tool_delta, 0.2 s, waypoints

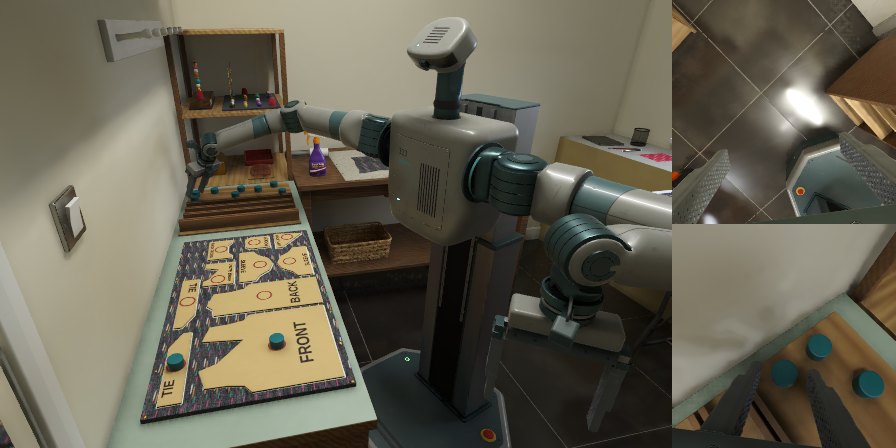R -590 625 1601, -45 84 29, 55 0 84, 54. L 294 506 432, 0 100 0, -92 0 40, 128. Base. Camera 679, 0 44 90, 100 1 0

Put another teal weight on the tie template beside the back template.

R502500527500500500500 L500500500 B500500500
